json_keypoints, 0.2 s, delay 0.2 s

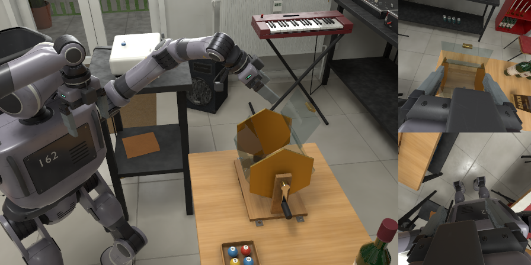R 275 44 1195, 0 0 -100, 0 -100 0, 94. L 582 470 1204, 49 52 -70, 71 -71 -3, 94. Camera 1008 -358 1746, -51 60 -61, 78 63 -3
{"right": {"points": [275.4, 43.5, 1314.8, 275.4, 100.7, 1194.9, 275.5, -13.3, 1194.7]}, "left": {"points": [523.9, 407.8, 1288.5, 622.8, 429.8, 1202.6, 542.2, 510.3, 1206.0]}}

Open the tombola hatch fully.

{"done": true}
